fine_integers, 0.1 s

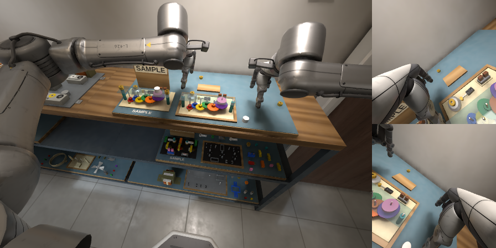R 621 -158 963, 2 0 -100, 100 0 2, 67, tips 9 -5 134, 16 109 135, 7 47 80, -11 43 71. L 671 90 978, 1 0 -100, -100 8 -1, 68, tips 9 6 134, 16 -108 135, 7 -47 80, -11 -43 71. Base. Camera 134 13 1295, 67 11 -74, 16 -99 0
62088,-15823,96342,22139,22114,178,6714,944,-542,13370,1638,10870,13536,675,4715,7991,-1059,4323,7103,67110,9029,97760,-21226,23056,-136,6768,927,636,13395,1615,-10800,13548,698,-4704,8005,-1061,-4325,7107,0,0,0

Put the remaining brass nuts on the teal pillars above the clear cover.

62357,-16841,96245,22140,22111,187,5487,1144,458,13370,1638,10070,13536,676,4716,8002,-1061,4389,7090,68042,8928,98066,-21129,23153,-122,5463,1127,-364,13395,1615,-9800,13548,700,-4696,7959,-1064,-4364,7062,-4,2,4
